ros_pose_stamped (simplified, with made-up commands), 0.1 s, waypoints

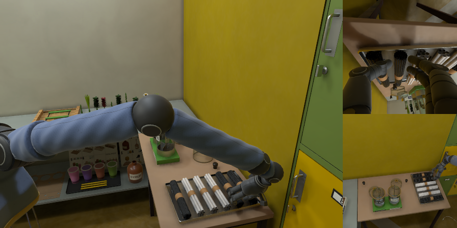R 502 -1001 806, 31 41 -86, -61 78 16, 38, tips 0 -31 176, 15 29 178, -15 29 178. Base. Camera -431 -1077 1603, 84 36 -39, 39 -92 -2
pose: {position: {x: 0.5024, y: -1.0007, z: 0.8058}, orientation: {x: -0.295, y: 0.917, z: 0.156, w: 0.218}}
gripper: {position: 0.0376}
thumb: {thumb_x: 0.0000, thumb_y: -0.0307, thumb_z: 0.1761}
index: {index_x: 0.0152, index_y: 0.0295, index_z: 0.1781}
middle: {middle_x: -0.0152, middle_y: 0.0293, middle_z: 0.1778}
base: {forward: 0.0000, left: 0.0000, turn_left: 0.000}

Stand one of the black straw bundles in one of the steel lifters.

pose: {position: {x: 0.5016, y: -0.9989, z: 0.7958}, orientation: {x: -0.301, y: 0.915, z: 0.154, w: 0.223}}
gripper: {position: 0.0372}
thumb: {thumb_x: 0.0000, thumb_y: -0.0308, thumb_z: 0.1761}
index: {index_x: 0.0152, index_y: 0.0295, index_z: 0.1780}
middle: {middle_x: -0.0152, middle_y: 0.0294, middle_z: 0.1777}
